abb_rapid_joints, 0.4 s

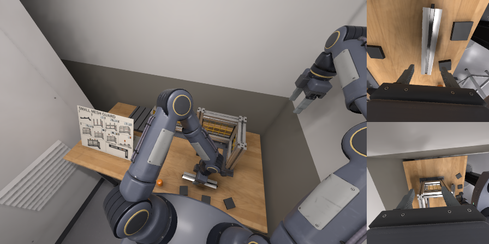R joints -3 37 5 40 -23 104 91, 567 -281 491, 0 0 -100, -100 0 0, 70. L joints -23 62 16 115 -63 50 5, 315 33 93, 0 28 -96, -100 -1 0, 70. Torso joints 577. Base. Camera 48 22 839, 63 20 -75, 31 -95 0
T_ROB_R: MoveAbsJ [-2.8,36.7,4.7,40.0,-23.4,104.5,90.8], vmax, fine, tool0;
T_ROB_R: g_MoveTo 70.1;
T_ROB_L: MoveAbsJ [-23.2,62.1,15.6,115.1,-63.3,50.1,5.2], vmax, fine, tool0;
T_ROB_L: g_MoveTo 69.7;
Set_torso [577.3];
Set_base [0.0,0.0,0.0];

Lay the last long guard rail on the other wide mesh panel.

T_ROB_L: MoveAbsJ [-23.5,63.0,15.2,114.9,-64.0,49.6,5.8], vmax, fine, tool0;
Set_base [-0.1,0.1,0.0];
